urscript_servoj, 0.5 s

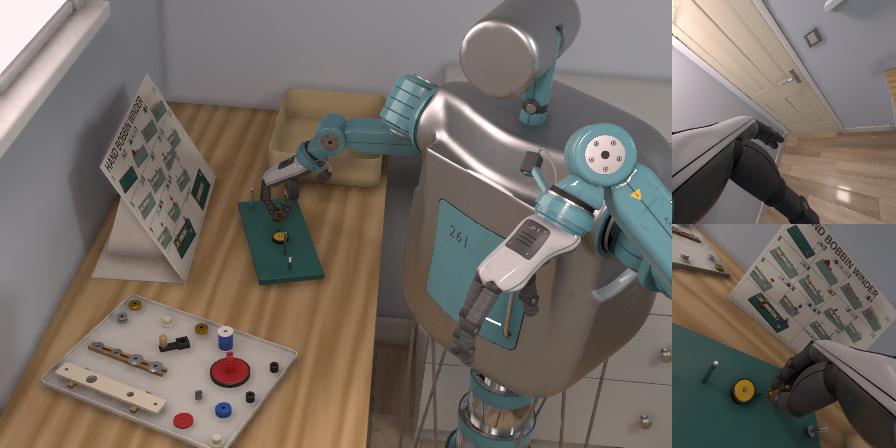R joints -53 9 63 114 51 -49 3, 57 -603 64, 0 0 -100, 64 -77 0, 0, tips 15 39 124, 24 54 125, 6 54 125. L joints 107 56 -52 116 84 -111 54, 426 267 504, 0 0 -100, -100 0 0, 96, tips 15 12 123, 21 -106 124, 4 -106 125. Torso joints 343. Base. Camera 1133 766 1188, -56 -62 -55, -76 65 5
servoj([-0.9167, 0.1514, 1.1077, 1.9929, 0.8978, -0.8604, 0.0461]) # right
rq_move(254) # right
set_thumb([0.015, 0.039, 0.124]) # right
set_index([0.024, 0.054, 0.125]) # right
set_middle([0.006, 0.054, 0.125]) # right
servoj([1.8624, 0.9690, -0.9001, 2.0170, 1.4598, -1.9343, 0.9431]) # left
rq_move(0) # left
set_thumb([0.015, 0.012, 0.123]) # left
set_index([0.021, -0.106, 0.124]) # left
set_middle([0.004, -0.106, 0.125]) # left
set_torso([0.343])
set_base([0.000, 0.000, 0.0000])

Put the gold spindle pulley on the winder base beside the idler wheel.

servoj([-0.8639, 0.0339, 1.0682, 2.0545, 0.7528, -0.7473, 0.0273]) # right
rq_move(255) # right
set_thumb([0.016, 0.046, 0.121]) # right
set_index([0.022, 0.049, 0.123]) # right
set_middle([0.006, 0.051, 0.122]) # right
servoj([1.8637, 0.9666, -0.9007, 2.0174, 1.4596, -1.9357, 0.9454]) # left
